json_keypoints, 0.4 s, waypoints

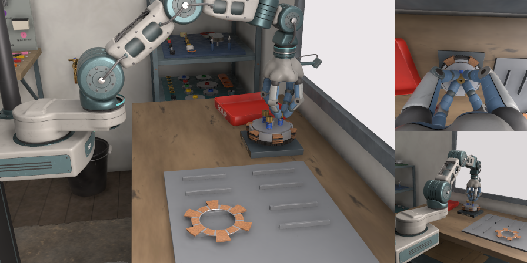R 713 45 111, 0 0 -100, -67 -74 0, 16, tips 0 -18 158, 18 0 158, 0 17 158, -18 0 158. Base. Camera 355 -1121 582, 9 91 -41, 99 -11 -2
{"arm": {"points": [713.3, 45.0, 230.7, 725.5, 58.1, 110.7, 701.4, 31.4, 110.7], "thumb": [0.0, -17.7, 158.0], "index": [17.9, 0.0, 157.7], "middle": [0.0, 17.2, 158.1], "ring": [-17.7, 0.0, 157.5]}, "base": [0.0, 0.0, 0.000]}

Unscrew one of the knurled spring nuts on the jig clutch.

{"arm": {"points": [713.4, 45.0, 230.1, 713.2, 54.8, 110.1, 714.0, 34.8, 110.1], "thumb": [0.0, -5.7, 151.0], "index": [-2.3, 0.0, 147.4], "middle": [0.0, -0.3, 147.3], "ring": [2.3, 0.0, 147.5]}, "base": [0.1, 0.0, 0.000]}
